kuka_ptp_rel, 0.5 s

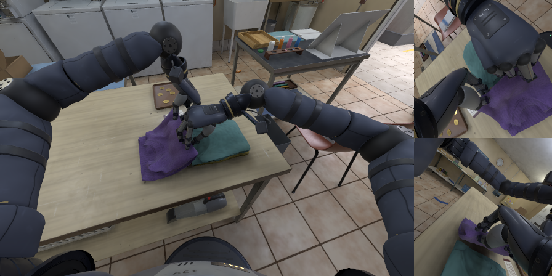R joints 76 32 -77 105 127 -49 -53, 398 73 960, -15 46 -87, -28 83 49, 4, tips 12 32 125, 27 49 125, 5 54 126, -10 43 56, -22 41 51. L joints 92 31 -79 94 94 -93 -9, 504 113 960, -15 44 -88, -28 84 47, 3, tips 15 -32 126, 25 -50 125, 7 -50 127, -10 -43 56, -22 -42 51. Torso joints 603. Base. Head 3 50. Camera 127 4 1309, 64 3 -77, 5 -100 0

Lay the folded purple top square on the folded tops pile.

R: PTP_REL {A1 -2.38, A2 3.44, A3 3.63, A4 -0.45, A5 3.16, A6 -3.28, A7 -3.94}
R: GRIP(0.4)
L: PTP_REL {A1 1.27, A2 -6.03, A3 -0.57, A4 -5.33, A5 -0.63, A6 -1.60, A7 0.78}
L: GRIP(0.0)
